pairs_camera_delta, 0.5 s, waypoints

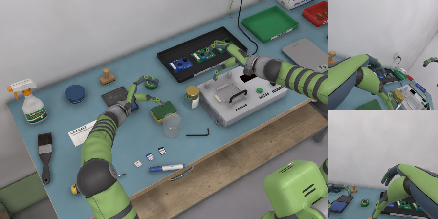R 180 -164 1380, -66 28 69, -30 -95 11, 79, tips 15 -6 144, 23 88 144, 6 88 143. L -24 -64 1442, 88 -4 47, 25 89 -38, 84, tips 15 8 143, 23 -90 144, 6 -91 143. Camera 1248, 3 -61 -79

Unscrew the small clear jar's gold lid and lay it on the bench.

R: position x=-57 y=+45 z=+95 rotation rx=+8.2 ry=+10.3 rz=-30.6 grip=+1 thumb thumb_x=+0 thumb_y=-1 thumb_z=-1 index index_x=+0 index_y=+0 index_z=+0 middle middle_x=+0 middle_y=+0 middle_z=+0 | L: position x=+82 y=-5 z=+122 rotation rx=-5.3 ry=+4.5 rz=+18.3 grip=+1 thumb thumb_x=+0 thumb_y=+0 thumb_z=+0 index index_x=+1 index_y=+0 index_z=+0 middle middle_x=+0 middle_y=+0 middle_z=+0
